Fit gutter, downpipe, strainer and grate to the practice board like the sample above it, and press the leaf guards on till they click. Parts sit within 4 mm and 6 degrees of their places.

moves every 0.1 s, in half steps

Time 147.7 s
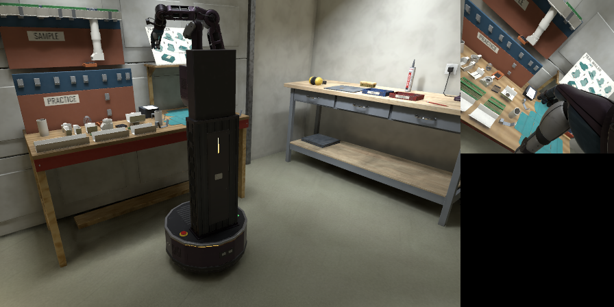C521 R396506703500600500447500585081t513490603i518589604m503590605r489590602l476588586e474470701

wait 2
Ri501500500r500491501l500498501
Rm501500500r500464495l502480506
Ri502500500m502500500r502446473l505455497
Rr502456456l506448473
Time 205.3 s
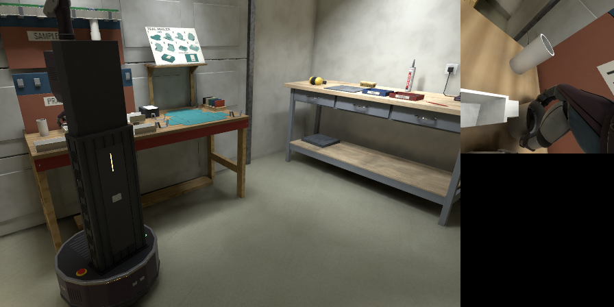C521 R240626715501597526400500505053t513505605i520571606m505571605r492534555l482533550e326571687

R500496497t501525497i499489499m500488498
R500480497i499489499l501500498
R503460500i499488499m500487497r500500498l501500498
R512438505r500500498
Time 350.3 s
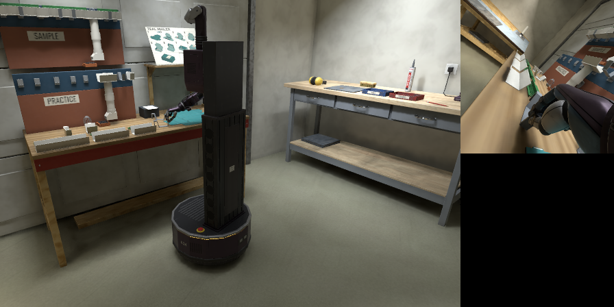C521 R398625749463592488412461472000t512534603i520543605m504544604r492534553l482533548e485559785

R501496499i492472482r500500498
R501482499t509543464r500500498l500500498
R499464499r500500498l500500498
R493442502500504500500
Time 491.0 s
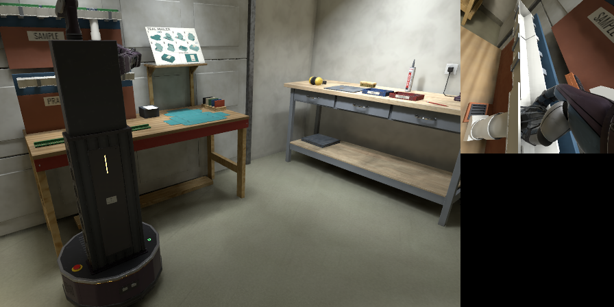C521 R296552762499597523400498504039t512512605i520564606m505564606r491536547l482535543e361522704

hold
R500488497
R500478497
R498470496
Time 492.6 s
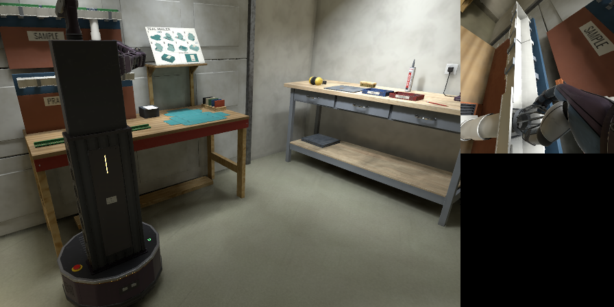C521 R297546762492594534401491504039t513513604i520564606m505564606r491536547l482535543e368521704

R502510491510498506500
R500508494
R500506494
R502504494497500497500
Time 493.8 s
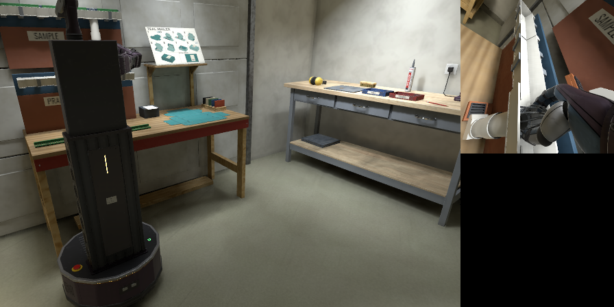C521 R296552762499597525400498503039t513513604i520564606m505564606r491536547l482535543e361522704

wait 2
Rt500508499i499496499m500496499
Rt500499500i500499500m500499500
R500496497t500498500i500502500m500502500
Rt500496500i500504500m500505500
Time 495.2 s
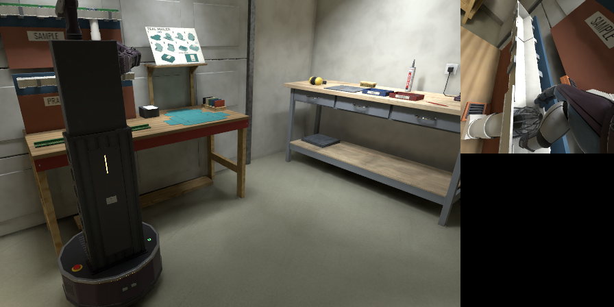C521 R296547763499597525400498503059t513504605i520575606m505576605r492534554l482534548e360519704

R498444496m500499500
R500466494
Rl501499501
hold
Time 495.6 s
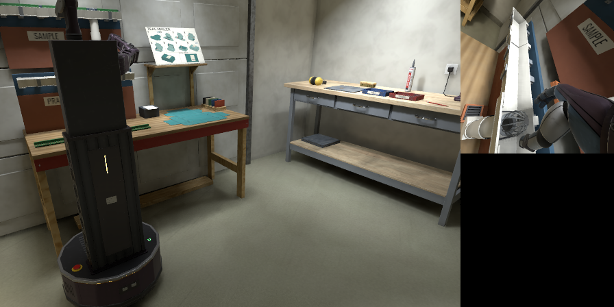C521 R296539762499597525400498503059t513504605i520575606m505575605r492534555l482534549e358515703

hold
R521492479499506501500t500506500i500496500m500494500e549494499
R546488458497512503500t500512500i500489500m500488500e591502498
R570494439496518504500m500488500e621510487
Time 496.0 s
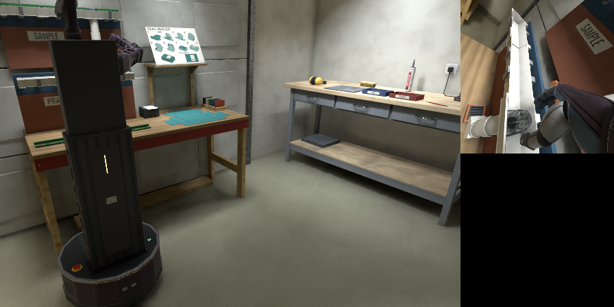C521 R300538759499597524400497508049t513508605i520571606m505569605r492534556l482533550e368515703

R582506431493522505500t500510500i500490500m500495500e623518479
R585526431493526505500t500503500m500496500e621520469
R580546437492528506500t500503500
R575564446492528506500i500497500
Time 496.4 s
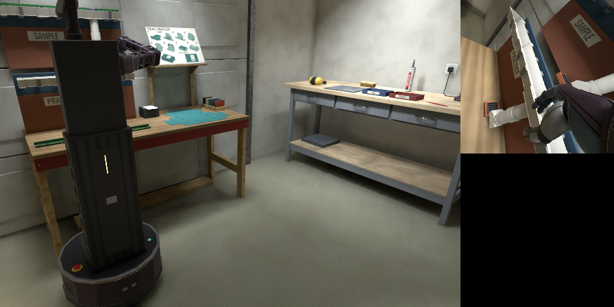C521 R315541747500598522403495523033t513517605i520562606m505562605r492534556l482533550e393519697

R570578455492528506500t500508498i499495499m500496499r500500498l500500499
R560588465492526506500t500501500i500500499m500499500r500499500l500500501
R552596474492524506500i500501500r500500501l500500501
R547602480493524505500r500500501l500500501
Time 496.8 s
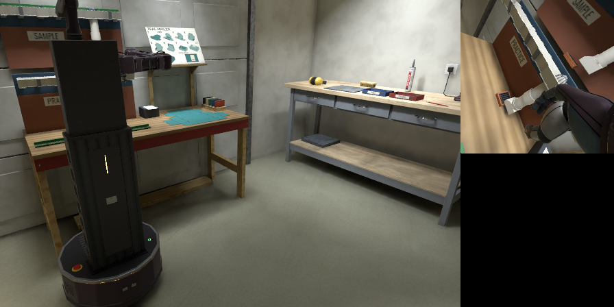C521 R331561738499599516411492544027t513520604i520559605m505560605r492533555l482533550e409525688

R542604483493524505500m500501500
R540604485493524505500
R539604486493524505500
R539604486496522504500
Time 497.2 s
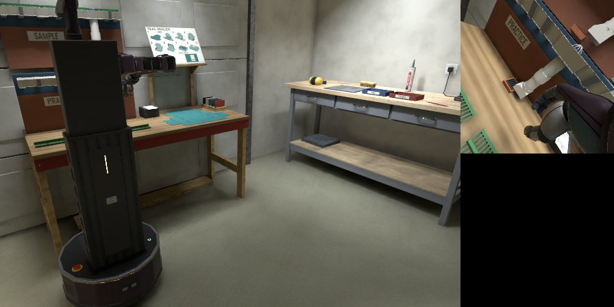C521 R340583735497599511420491560029t513519605i520560606m505561605r492534556l482533550e415528683

R540604488496522504500
R539604486495522506500
R538604488493522505500
R531598490495520503500
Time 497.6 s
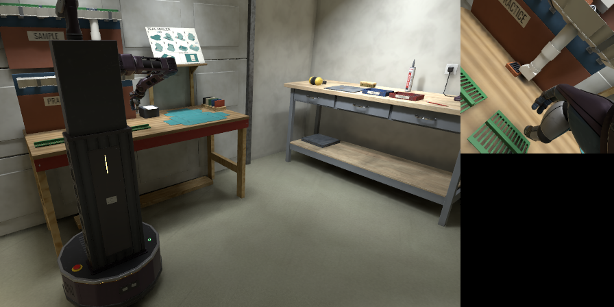C521 R348606733495600508431491572029t513518605i520560606m505561605r492534556l482533550e416531682

R522588493497516503500
R511564497
R504542498500504500500
R500522500
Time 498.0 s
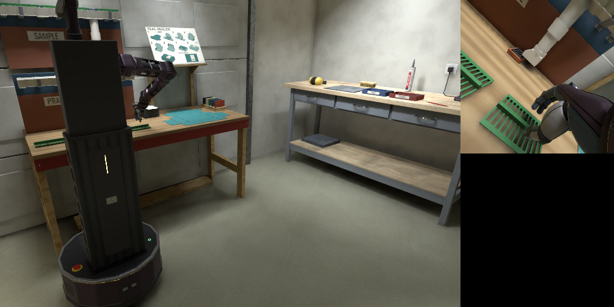C521 R352621732494600507437491577029t513518605i520560606m505561605r492534556l482533550e413537683

R499512499
hold
hold
hold
hold
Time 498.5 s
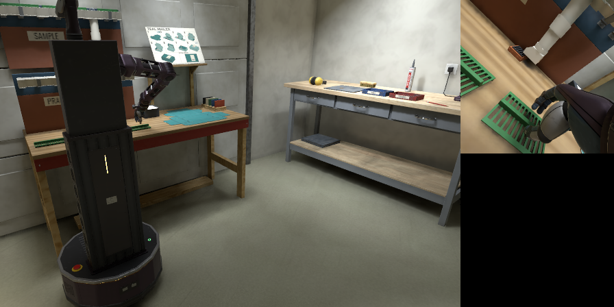C521 R352622732495600507437491577029t513518605i520560606m505561605r492534556l482533550e413538684

hold
R497498503
hold
hold
hold
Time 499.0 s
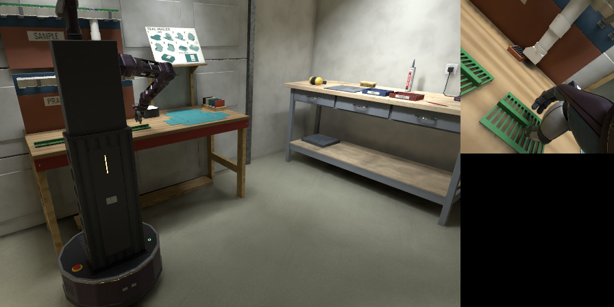C521 R351622733495600507437491577029t513518605i520560606m505561605r492534556l482533550e412538684

R499510499t500506500i500494500m500496501
R499522499e488510508
R497528500i500494500m500495500
R497526500t500505500i500494500m500494500
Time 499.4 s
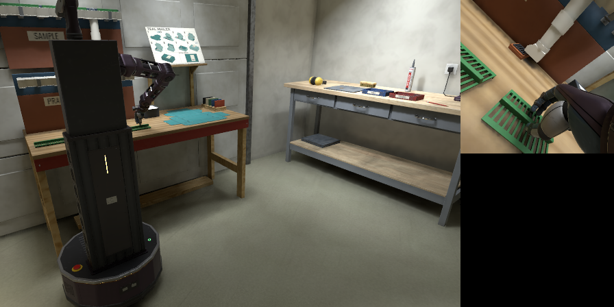C521 R351626733495600507437491577019t513524605i520555606m505557606r492534556l482533550e410540685

R499522499t500505500i500494500m500494500
R499514499t500505500i500494500m500494500
R499506499t500505500i500494500m500494500
Rt500505500i500493500m500494500
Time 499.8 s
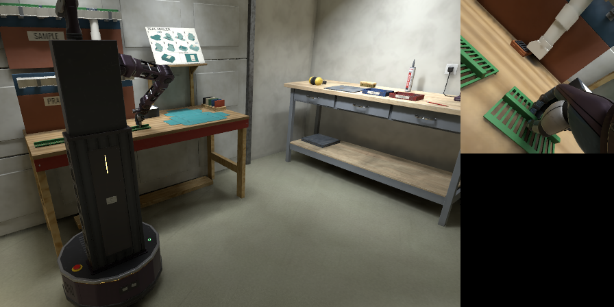C521 R351629733494600507437491577007t513529605i520548606m505549606r492534556l482533550e409542685

Rt500505500i500497500m500494500
Rt500502499i499496498m500498499
Rt500509497i498493497m499496497r500500499l500500499
Rt502517493i498492496m499494496r500500497l500500498
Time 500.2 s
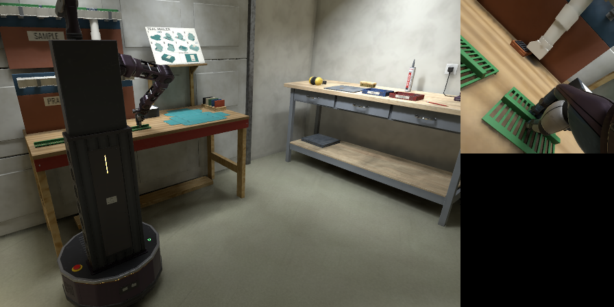C521 R351629733495600507437491577005t512528605i520544606m505546605r492534556l482533550e409542685

Rt503523491i498492496m499493496l501500498
Rt503522491i498492496l501500498
Rt503520492i498493496r500500498l501501498
Rr500500498
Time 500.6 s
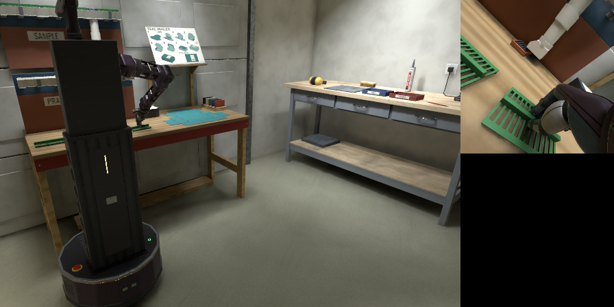C521 R351629733495600507437491577003t512530605i520544606m505546605r492534553l483533548e409542685

R499488499i498492496r500500498l500500498
R499468499
R497444500i498489496r500500498l500500498
R493422505
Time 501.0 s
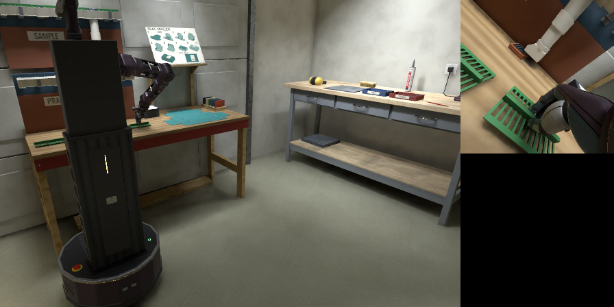C521 R351623733495600507437491577003t512531604i520546606m505547605r492534551l482533546e411538685

R489404512500502500500
R483396519r500501498l500501498
R480396522
R477394525
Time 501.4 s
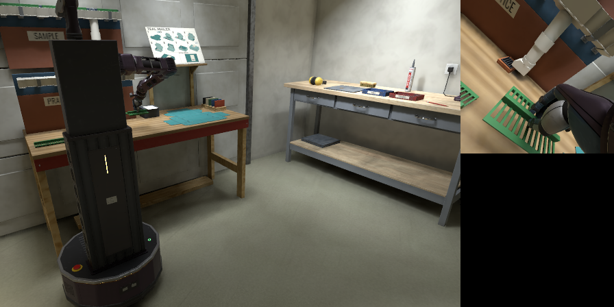C521 R348602737495600507438491578003t512531604i520545606m505547605r492534548l482534543e415531683

R477394525
R476392527r499501499l500501499
R477394525
R476394527
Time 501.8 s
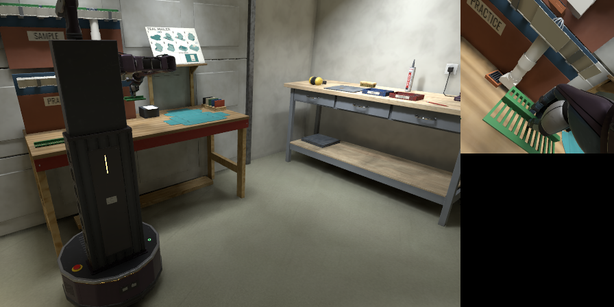C521 R344580743495600507438491578003t512531604i520545606m505547605r491535547l482535543e415527683

R475394528
R473394530
R472396531500502500500
R469400534
